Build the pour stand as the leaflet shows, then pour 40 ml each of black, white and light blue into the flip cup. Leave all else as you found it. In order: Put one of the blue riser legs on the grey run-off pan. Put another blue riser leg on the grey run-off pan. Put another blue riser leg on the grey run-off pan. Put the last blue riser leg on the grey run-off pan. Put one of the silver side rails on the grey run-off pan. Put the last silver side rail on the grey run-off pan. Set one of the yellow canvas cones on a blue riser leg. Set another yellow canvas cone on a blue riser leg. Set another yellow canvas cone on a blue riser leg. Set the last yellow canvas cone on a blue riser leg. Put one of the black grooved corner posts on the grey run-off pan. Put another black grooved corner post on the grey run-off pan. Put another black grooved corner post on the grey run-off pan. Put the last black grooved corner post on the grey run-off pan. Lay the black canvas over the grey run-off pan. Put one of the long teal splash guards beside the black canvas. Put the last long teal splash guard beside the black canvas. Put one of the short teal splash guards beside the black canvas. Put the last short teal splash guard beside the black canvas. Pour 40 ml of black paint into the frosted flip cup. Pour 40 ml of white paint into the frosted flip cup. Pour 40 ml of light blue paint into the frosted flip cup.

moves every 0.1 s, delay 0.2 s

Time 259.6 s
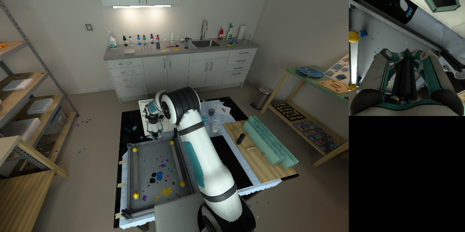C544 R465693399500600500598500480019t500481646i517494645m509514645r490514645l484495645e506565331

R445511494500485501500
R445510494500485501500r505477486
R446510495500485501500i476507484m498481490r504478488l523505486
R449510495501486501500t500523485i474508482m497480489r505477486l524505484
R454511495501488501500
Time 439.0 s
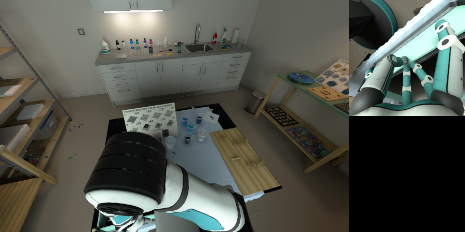C544 R454710281497599510480489597001t500493645i589472645m506507647r494508648l403469642e486550273

Rt500499500m500500499r500500499
Rm500500499r500500499l501500501
Rt500495500i502499499m502503499r498503499l500500501
R501500500t500493500i511496494m503504499l493497495
Rt500493501i513495492l490496492
Rt500497501i516495490m501502500l492497494
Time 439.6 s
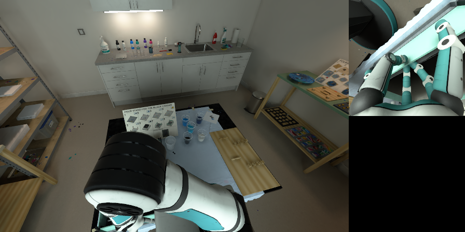C544 R454710281497599510480489597007t500490645i589471645m507510647r492510647l402468641e486550273

R501495500t500498501i513496491m502502501r498503500l494498495
R501486500499500500500t500496500i510497493m503504500r497505499l495499495
R502480501498500499500t500496500i505498495r497504500
R501479501495500498500l496499496
R501481501493500498500i502499498l498499498
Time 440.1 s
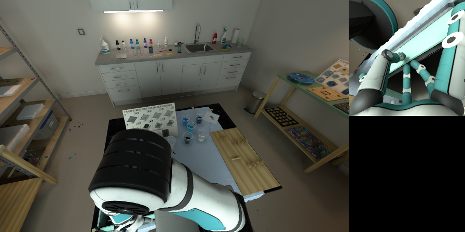C544 R455707281497600509480490597021t500481646i611464631m511515646r489515646l391465633e488548273

R500485501494500498500i502499498l495498495
R500490500496500498500i504499496
Ri502500498
R501498500499500500500l498499498
Rl498499498
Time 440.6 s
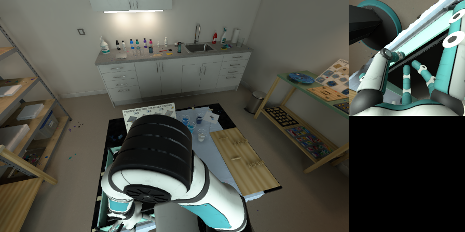C544 R454699281500600501480499598025t500480646i612464630m512516646r488516647l391464633e496543276

hold
Rt500499501m501501501r499501501l496499497
R501500500t500486505i495501505m508511505r492511504l501501501
Rt500466506i486504511m522530507r478530506l511504508
Rt500444502i478507515m533546502r467546502l520507513
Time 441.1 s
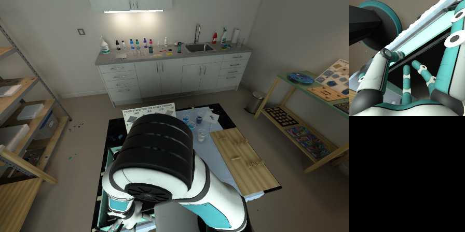C544 R454699281500600500480500598027t500478647i613464629m513517647r487517647l390464632e496543276

Rt500449496i478507513m532544495r468545495l521507512
Rt500467494m521529493
Rt500484495
hold
Rm501502499
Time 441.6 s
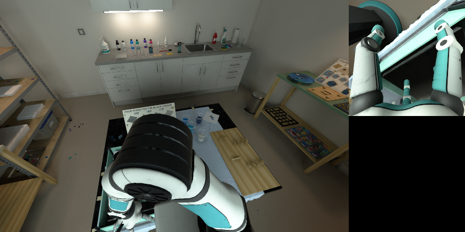C544 R454699281500600500480500598157t500414648i587472646m551570648r449570648l413472646e496543276

Rt500500499
R501495500t500504500i497501500m499498499r501498500l503501500
R501483500t500508500i494502500m497495500r503495500l506502500
R503474505500502500500t500510500i491503500m495493500r505493500l508503500
R507479518500509500500t500510500i491503500m494493500r506492500l509503500
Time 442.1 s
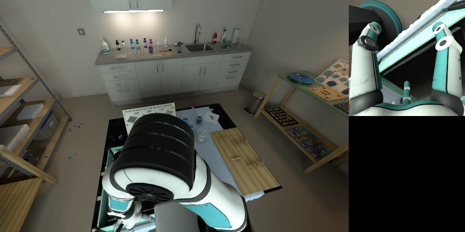C544 R455698281500600500480500598158t500412647i584473647m552571647r448571647l416473647e497543276

R510490531500516500500t500508500i490503500m494492500r506492500l510503500
R511498538500519500500t500506500i490503500m494492500r506491500l510503500
R512501539500519500500t500505500i490503500m494491500r506491500l510503500
R514502537500519500500t500505500i490503500m494491500r507491500l510503500
R516502536501519500500t500506500i489504500m494491500r507491500l511503500
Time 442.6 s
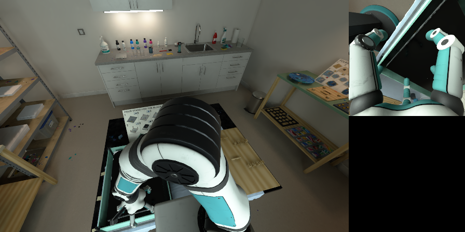C544 R458691294500600500503500600129t500426647i569478647m543559647r458558647l431478647e505539280

R518502536501519499500t500507500i489504500m494491500r507491500l511503500
R520501536501519499500t500508500i490503500m493491500r506492500l510503500
R522501535501519500500t500509500i496501500m497497500r503496500l504502500
R523502534501518500500t500509500i496501500m497497500r502497500l504502500
R524502533501518500500t500509500
